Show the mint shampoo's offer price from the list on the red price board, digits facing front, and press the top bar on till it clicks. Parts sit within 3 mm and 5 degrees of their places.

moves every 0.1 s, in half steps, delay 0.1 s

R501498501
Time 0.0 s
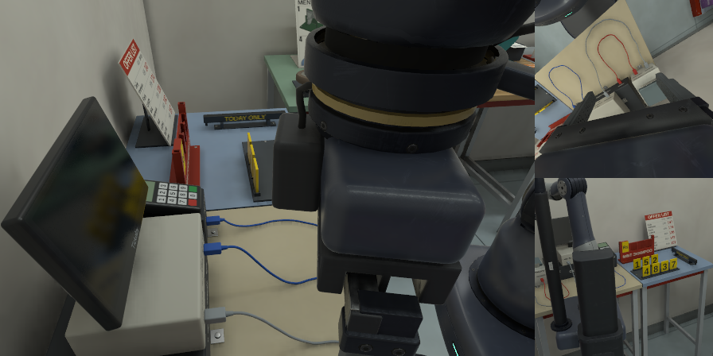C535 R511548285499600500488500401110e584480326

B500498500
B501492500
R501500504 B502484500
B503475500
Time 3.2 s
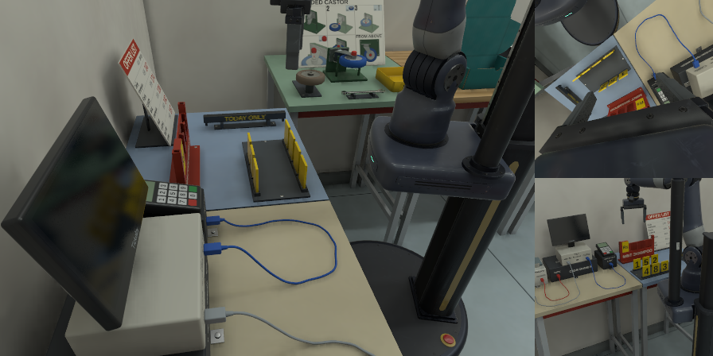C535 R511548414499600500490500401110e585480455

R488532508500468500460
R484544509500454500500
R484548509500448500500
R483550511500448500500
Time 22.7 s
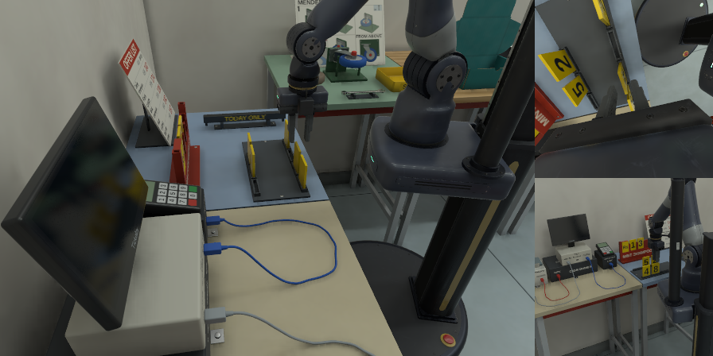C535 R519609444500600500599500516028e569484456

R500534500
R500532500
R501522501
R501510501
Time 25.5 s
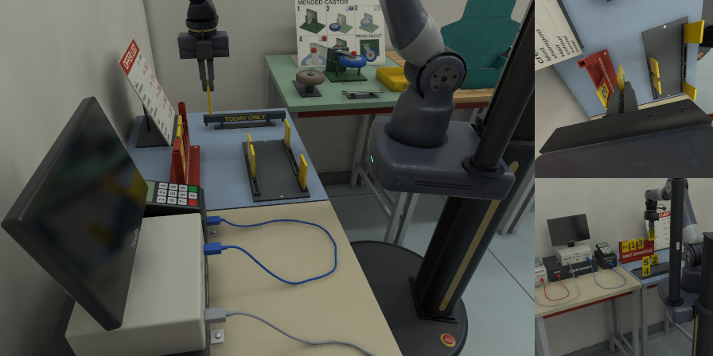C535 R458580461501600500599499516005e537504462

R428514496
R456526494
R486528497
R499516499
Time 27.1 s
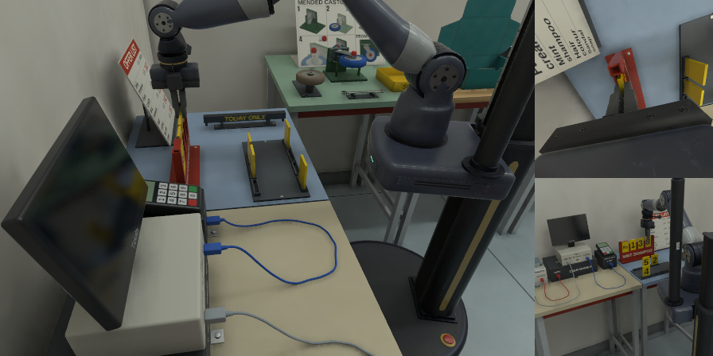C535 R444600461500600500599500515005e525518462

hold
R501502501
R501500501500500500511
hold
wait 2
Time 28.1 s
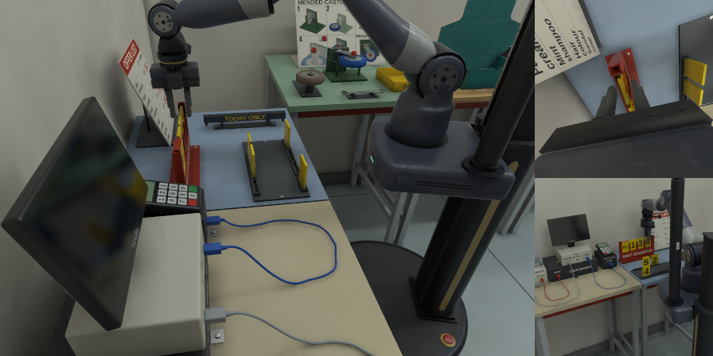C535 R444598461500600500599500515038e526517462

R533448518500524500500
R554464529500538500500
R567488539500550500500
R569504548500556500500
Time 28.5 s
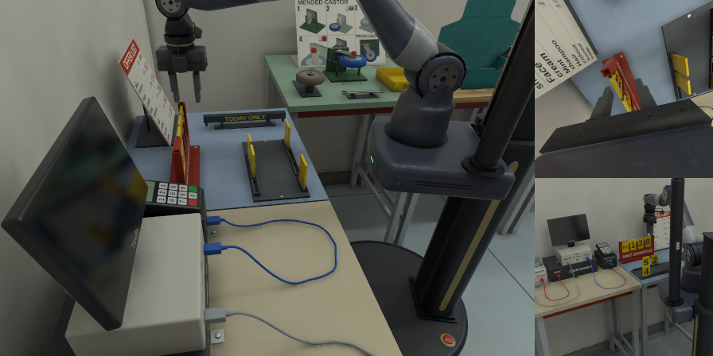C535 R453590465500600500600500493042e535505465

R565512554500556500500
R562518563500554500500
R561524571500554500500
R557528573500556500500
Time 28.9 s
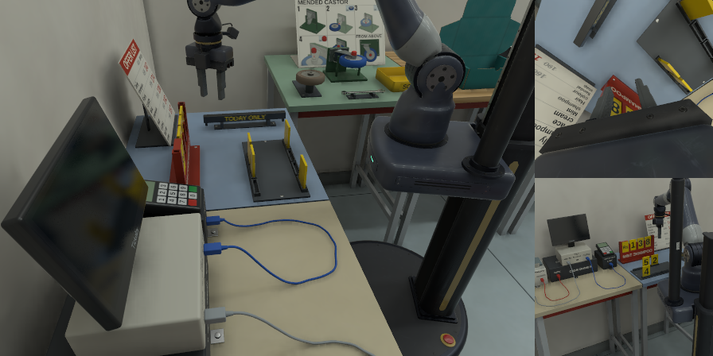C535 R467594478499600500588500452042e544498471

R551528570501554499500
R550528571501554499500
R550530571500554500500
R551534575500556500500
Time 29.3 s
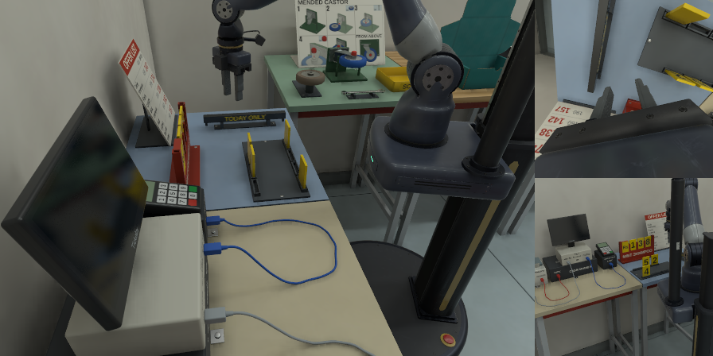C535 R478600494500600500560500420042e548496477

R550538574500554500500
R545542562500550500500
R535544546501544499500
R522540529501528499500
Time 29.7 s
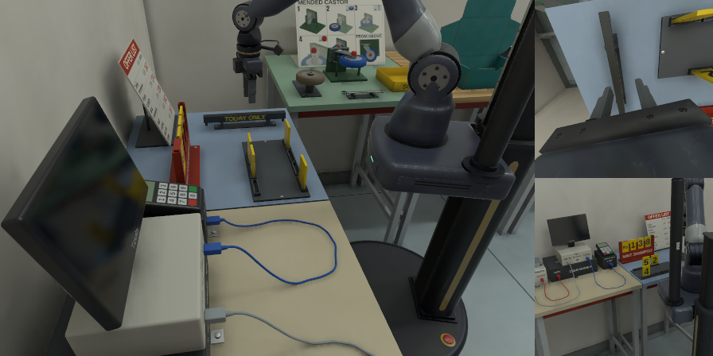C535 R488609508499600499524500403042e548497485

R511534515
R504518504
R503506500
hold
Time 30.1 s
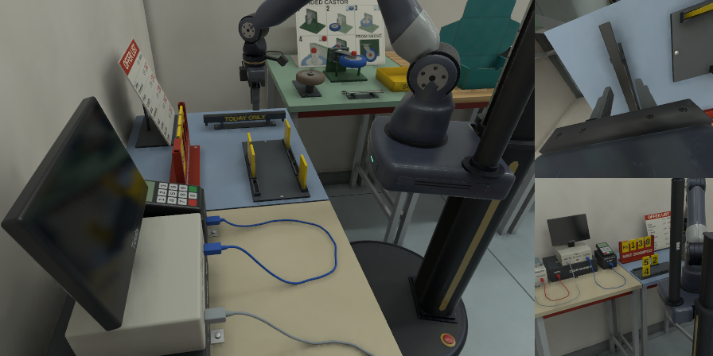C535 R490615511500600500516500401042e547499487

hold
hold
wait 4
R493504498
R483512497
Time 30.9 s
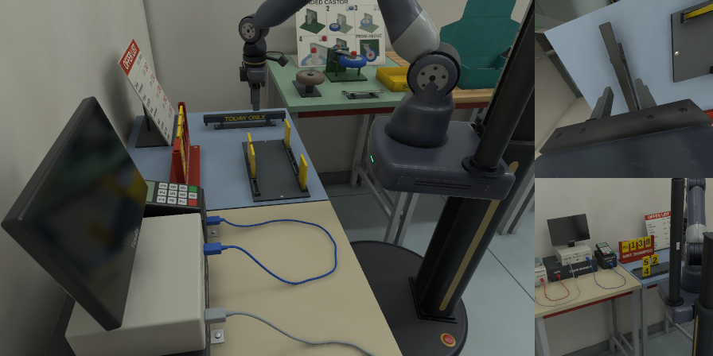C535 R490615511500600500516500401042e546500487

R473526495
R468534495500500500490
R472536496
R482534498
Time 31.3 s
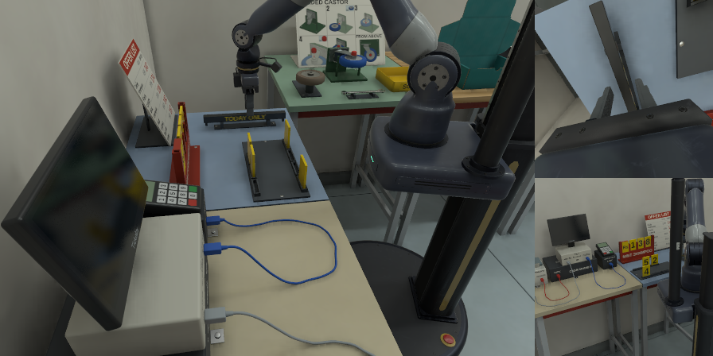C535 R483622510500600500516500401035e539506488

R493528498
R500522500501500501468
R501512501
hold
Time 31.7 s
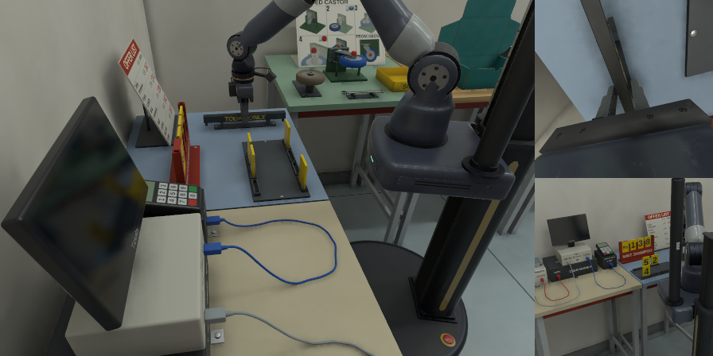C535 R482628510500600501516501401019e537509488

hold
R501498499
R501486499
R501468501499498501500
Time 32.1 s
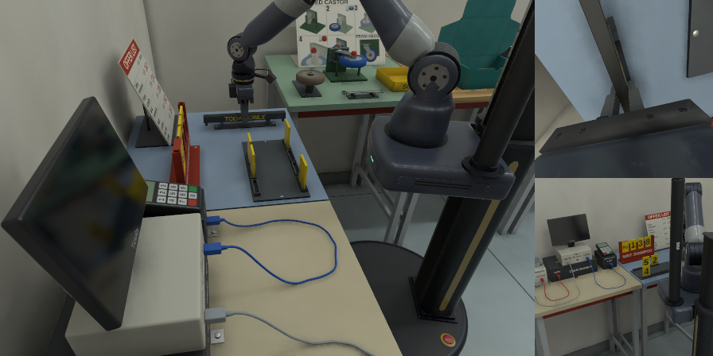C535 R482627510500600501516501401017e537508488

R501444501499486501500
R501424499500472500500
R502416496500460500500
R499416493499452499500
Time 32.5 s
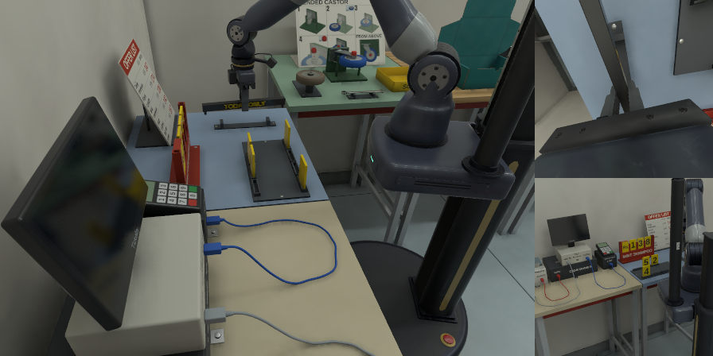C535 R482612510499600500535500406017e544501485

R494426481499448499500
R487438466500448500500
R478448444500446500500
R473458430500448500500
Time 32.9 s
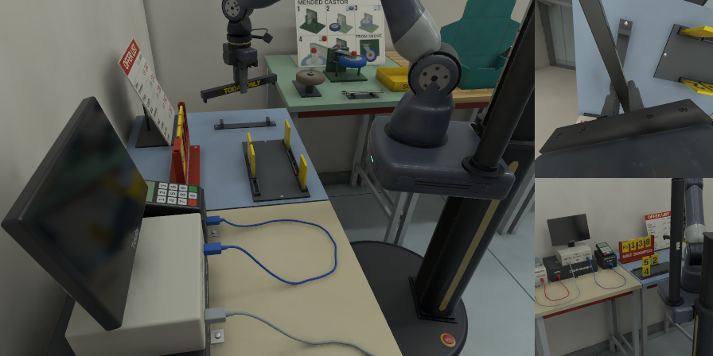C535 R478598502500600500569500428017e548497480

R469468417500450500500
R466472408499450501500
R465478407499450501500
R465480410500448500500
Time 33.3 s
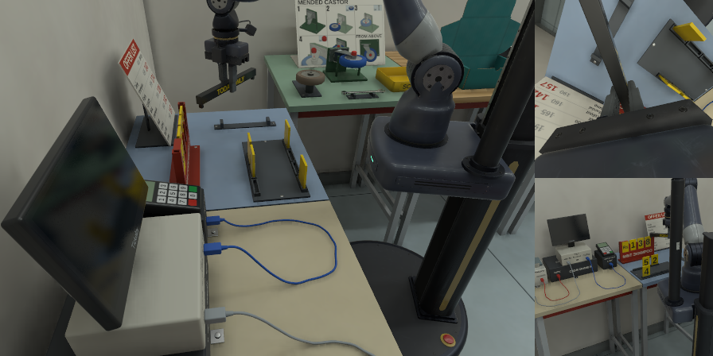C535 R471592483500600500591500459017e546497471

R465480410500448500500
R465480410499448501500
R463478408499448501500
R460482411497452500500
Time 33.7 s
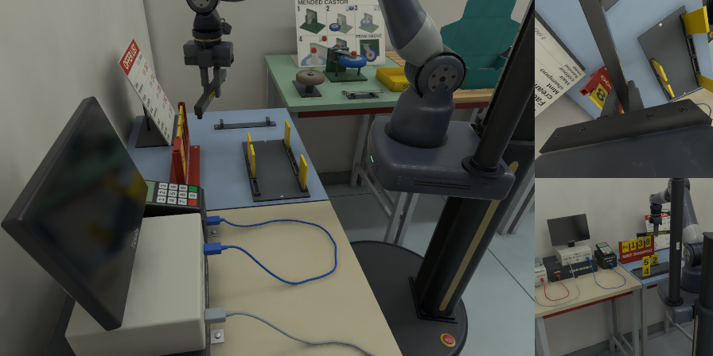C535 R462587463500600500600500498017e541500463

R453486412497466500500
R450494418500484500500
R453506426
R458518441
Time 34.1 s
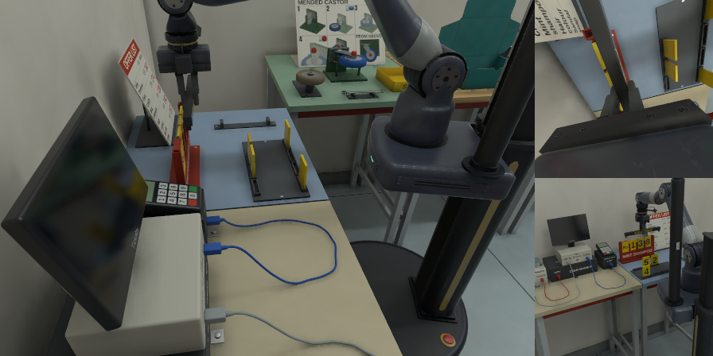C535 R451587444501600500599499515017e533509455

R474524467499500501500
R492524488
R500514500
hold
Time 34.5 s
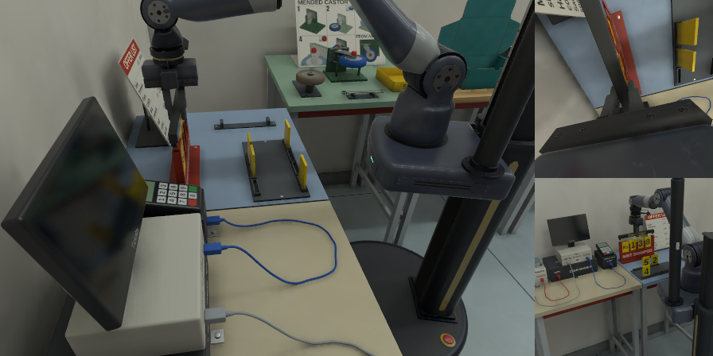C535 R447592439500600500599500515017e529514452

hold
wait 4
R503496503
hold
hold
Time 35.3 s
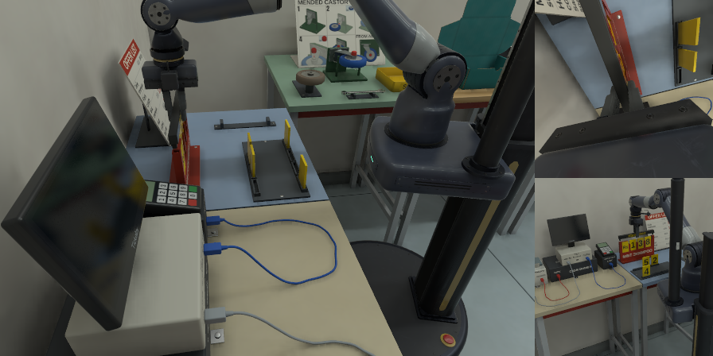C535 R447591440500600500599500515017e529514452

hold
R504500502
R504504502500498500500
R503508503
R501510501
